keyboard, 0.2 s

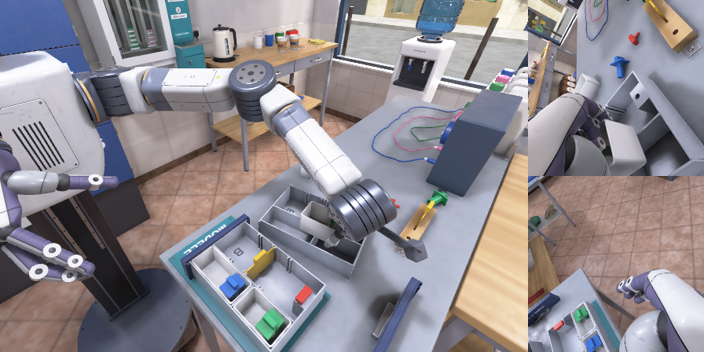R -218 253 222, 79 56 24, 3 36 -93, 96, tips 15 -12 123, 21 106 124, 4 106 125, -13 107 122, -28 104 102. L 161 459 377, -25 95 19, -55 3 -84, 43, tips 15 -7 124, 15 -87 125, 6 -43 75, -10 -40 63, -22 -39 58. Base. Camera 1424, 0 62 78, 100 1 0

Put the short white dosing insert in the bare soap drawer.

L> a4 r4 w3 k4 l5 middle 0 0 -1 ring 0 0 1 little 1 0 1
